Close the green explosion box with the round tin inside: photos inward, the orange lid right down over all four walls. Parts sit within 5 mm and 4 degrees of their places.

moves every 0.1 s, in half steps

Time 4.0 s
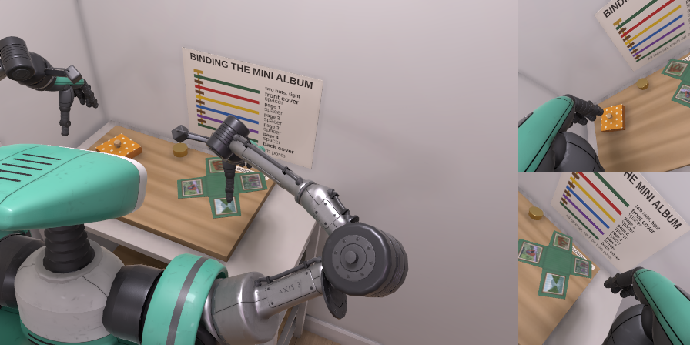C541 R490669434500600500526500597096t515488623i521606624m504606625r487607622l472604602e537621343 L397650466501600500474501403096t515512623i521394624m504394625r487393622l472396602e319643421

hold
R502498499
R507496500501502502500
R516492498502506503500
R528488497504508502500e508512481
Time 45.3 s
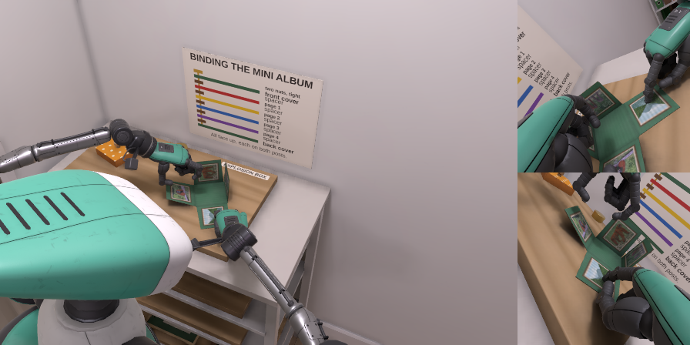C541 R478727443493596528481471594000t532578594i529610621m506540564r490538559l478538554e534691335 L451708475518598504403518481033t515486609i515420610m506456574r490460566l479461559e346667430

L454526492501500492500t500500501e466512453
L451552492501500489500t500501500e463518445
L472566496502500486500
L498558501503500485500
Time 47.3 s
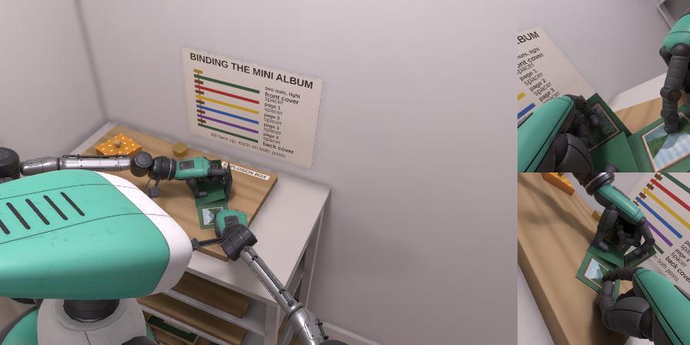C541 R478727443494596528481471594000t532578594i529610621m506540564r490538559l478538554e534691335 L473720479553584511418554484034t516487610i515419610m506456574r490460566l479461559e354670439

hold
Lt500500499
hold
hold
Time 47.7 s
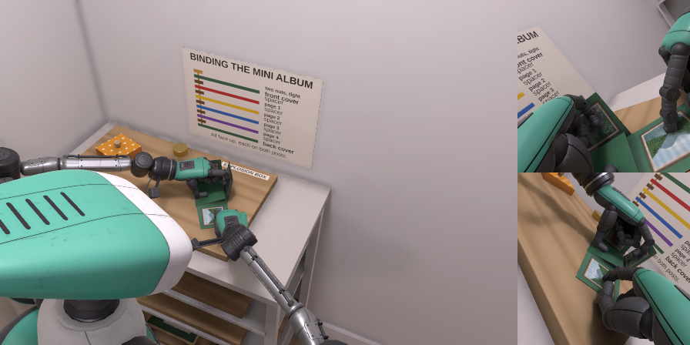C541 R478727443494596528481471594000t532578594i529610621m506540564r490538559l478538554e534691335 L473720479553584511418554484033t516486609i515419610m506456574r490460566l479461559e354670439

hold
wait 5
Ri498489503
Lt500501501
hold
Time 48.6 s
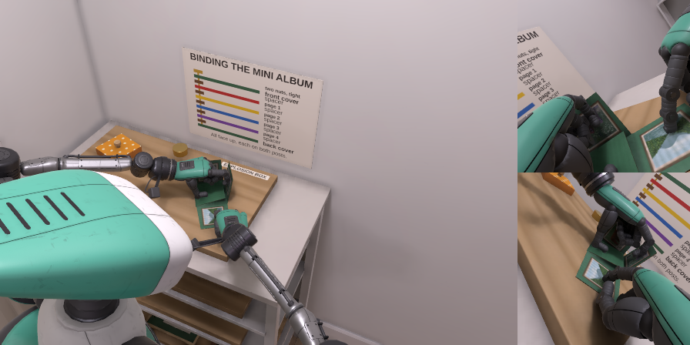C541 R478727443494596528481471594000t532578594i529610621m506540564r490538559l478538554e534691335 L473720479553584511418554484033t516486609i515419610m506456574r490460566l479461559e354670439

hold
hold
Lt500501500
L500496503t501497497i501504497
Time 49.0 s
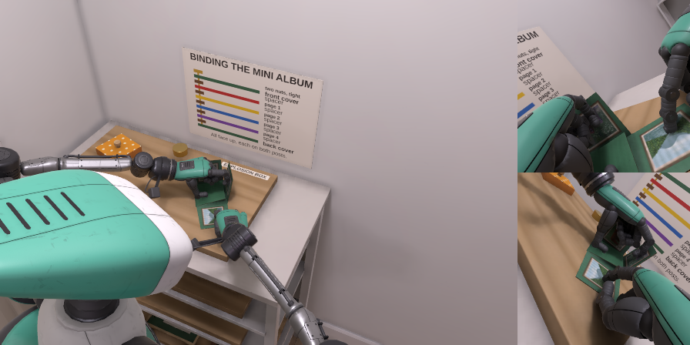C541 R478727443494596528481471594000t532578594i529610621m506540564r490538559l478538554e534691335 L473720479553584511418554484034t515487610i515419610m506456574r490460566l479461559e354670439

L494482502t501496497i501505497
L488466501t501495498i501505498
L484456499t500496499i500504500
L480454497498500501500t500499500i500501500
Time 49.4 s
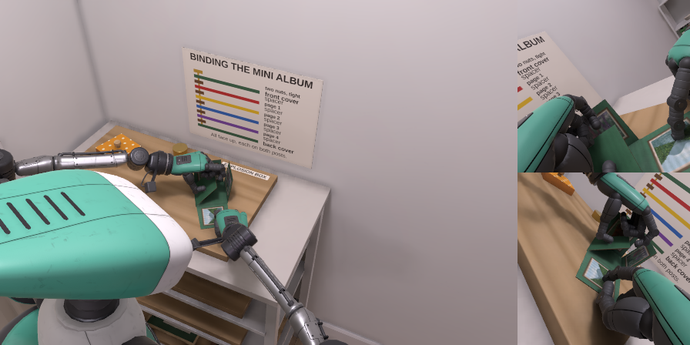C541 R478727443494596528481471594000t532578594i529610621m506540564r490538559l478538554e534691335 L471713479553584511418555484026t516482607i516425608m506456574r490460566l479461559e352670436

L474458495498500504500t500495499i501505499m500500498r500500498l500500499
L469464496498500507500t500501500i500501500m500500499r500500499e481506475
L466472501497500515500t500499500i500502500m500500501l500500501
L468482507495500524500t500496499i500504499m500500499r500500499l501500500
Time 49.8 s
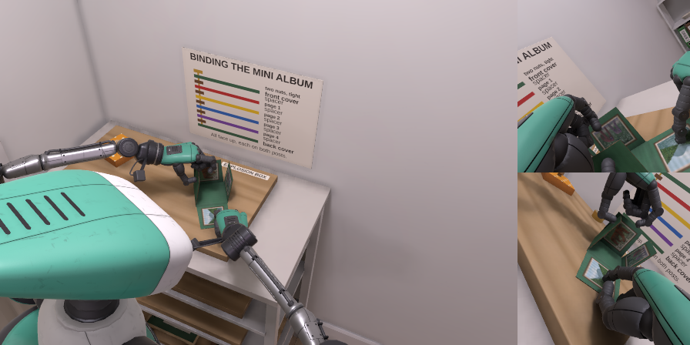C541 R478727443494596528481471594000t532578594i529610621m506540564r490538559l478538554e534691335 L464706478549587510415550483023t516481607i517428608m506456573r490460565l478461559e347670432

Ri498490504 L475498517494500532500t500498500i500499500m500500501r500500501l501500501
L481508522492500536500t500501500i500499500
L484514522492500536500t500501500l500500501
L486514521493500533500
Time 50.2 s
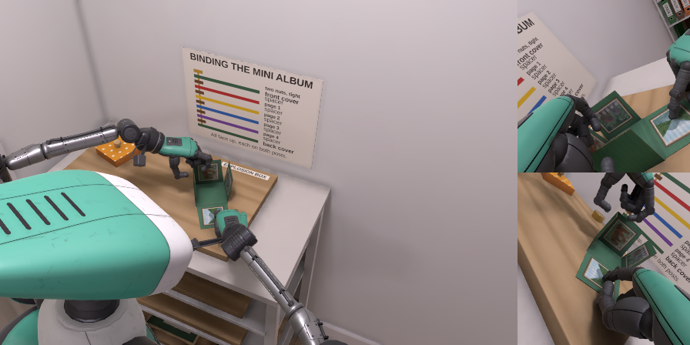C541 R478727443494596528481471594000t532578594i529610622m506540564r490538559l478538554e534691335 L459707481527596505406528482022t516479606i517428607m506457574r490460566l479461559e351668435

L489512519495500529500
L493510513496500521500
L496506508499500511500
hold
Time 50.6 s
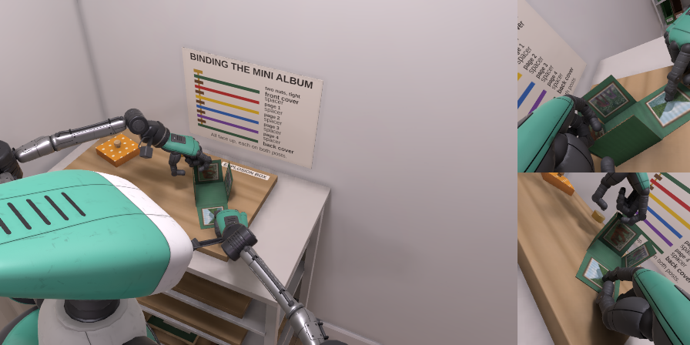C541 R478727443493596529481471594000t532578594i529610622m506540564r490538559l478538554e534691335 L456709484512599502403512481021t516478606i517428607m506457574r490460566l479461560e355666439

Ri498490503
hold
Lt501496500i500504500
Ri497490503 Lt501495500i501505500
hold
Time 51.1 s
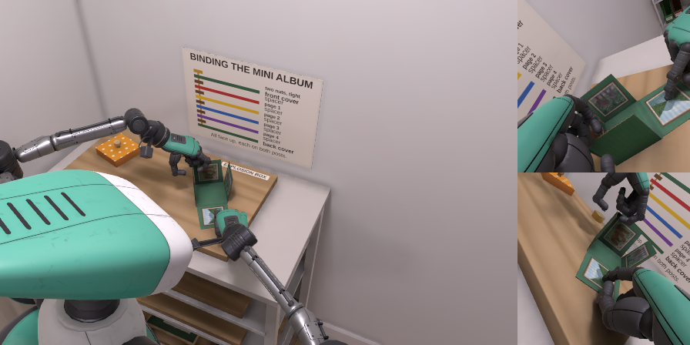C541 R478727443494596528481471594000t532578594i529610621m506540564r490538559l478538554e534691335 L456709484512599503403512481016t517475606i517431607m506457574r490460566l479461560e355666439

Li500505500
Li500505500
Lt500499500i500505500
Ri498490502 Lt500498500i500505500
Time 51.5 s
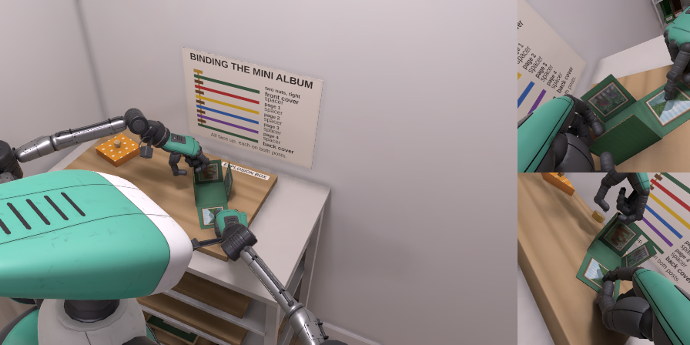C541 R478727443494596528481471594000t532578594i528610621m506540564r490538559l478538554e534691335 L456709484512599503403512481011t517473606i518437608m506457574r490460566l479461560e355666439

Lt500496500i500505500
Lt500496500i500505500
Ri498490503 Lt501496500i501505500
Ri498491503 Lt500497500i500505500
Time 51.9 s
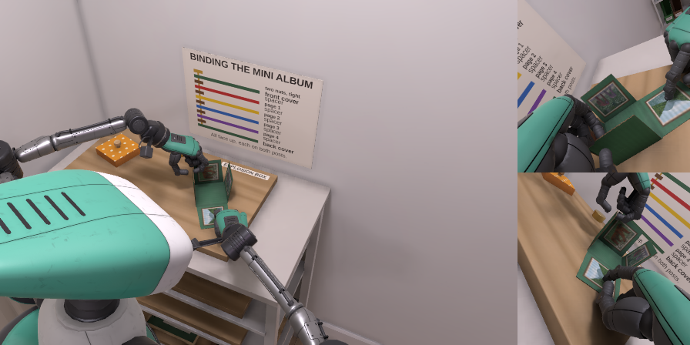C541 R478727443494596528481471594000t532578594i529610620m506540564r490538559l478538554e534691335 L456709484512599503403512481004t518468606i518442608m506457574r490460566l479461560e355666439

Lt500497500i500505500
Ri498491504 Lt500497500i501505500
Lt500496500i501505500
Ri498489504 Lt500496500
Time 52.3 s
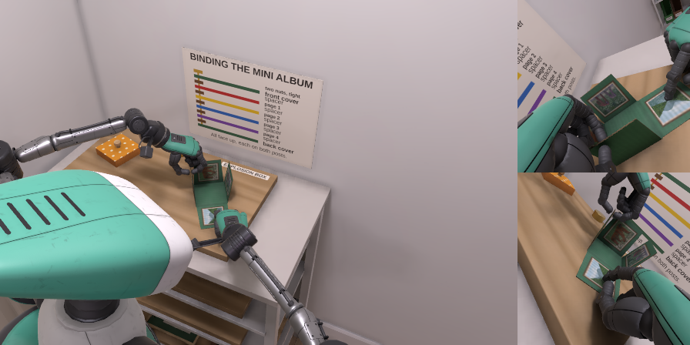C541 R478727443494596528481471594000t532578594i529611621m506540564r490538559l478538554e534691335 L456709484512599503403512481000t518465606i519448608m506457574r490460566l479461560e355666439

Lt500496500
L501502502t500497500
Ri498489504 Lt500500499i500503498
Lt501497497i501506496m500500497r500500498l500499498
Lt501493495i502509494r500500497l501500497
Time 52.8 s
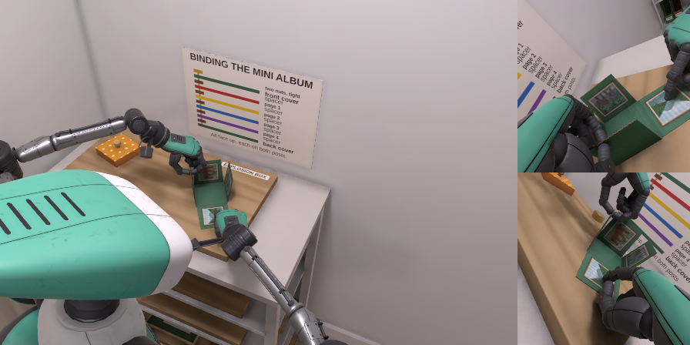C541 R478727443494596528481471594000t532578594i529610621m506540564r490538559l478538554e534691335 L456709484512599503403512481000t518463606i519450608m506457574r490460566l479461559e355666439

Lm500500497
Lt501491496i502509495m500500497r500500497l501499497
R506512501 Lm500500497r500500497l501500497
R506494501 Lm500500497
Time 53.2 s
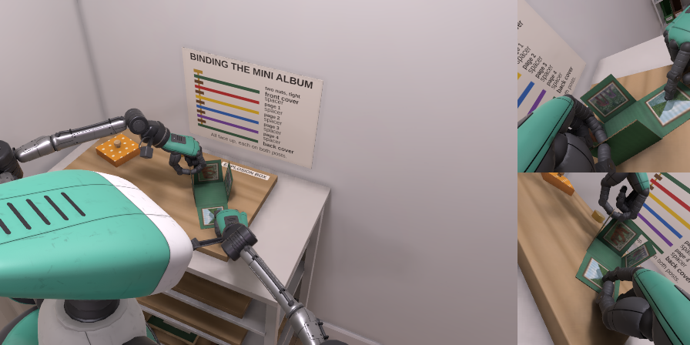C541 R478727443494596528481471594000t532578594i529609622m506540564r490538559l478538554e534691335 L456709484512599503403512481000t518463606i519450608m506456569r490460561l479460555e355666439

R501480492 Lt501491495m500500497r500500497l500500498
R493482468499500498500i498491502
R483490442506500501500i500496500 Lm500500497r500499497l500500498
R479500430510498503500i501506498
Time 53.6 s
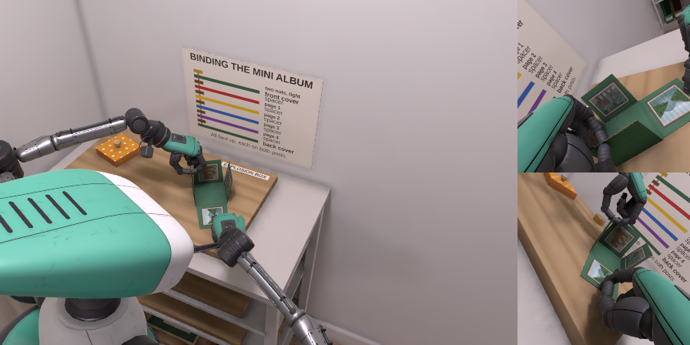C541 R476724435494595530481470593000t532578594i527599624m506540564r490538559l478538554e536691331 L457709484512599503403512481000t518463606i519450608m506456566r491460558l479460553e355667439

R480506435511498501500i502510497 Lm500500497l500499498
R488518459508498501500i501509497 Lm500499498r499499498
R495522484i501505498 L500496500
L500484500
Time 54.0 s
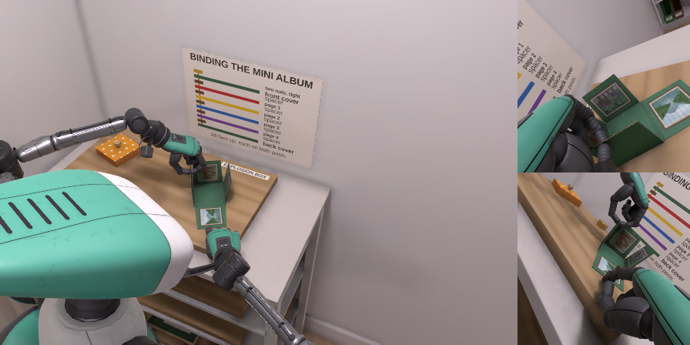C541 R474727428492593535480465591000t532578594i529609621m506540564r490538559l478538554e537696322 L456708484512599502403512481000t518463606i519450608m506455563r490459556l478459551e355666439

R500506500500500500500 L500470500m500499499r500498499l500499499
L499458498
L499456498
L500464500
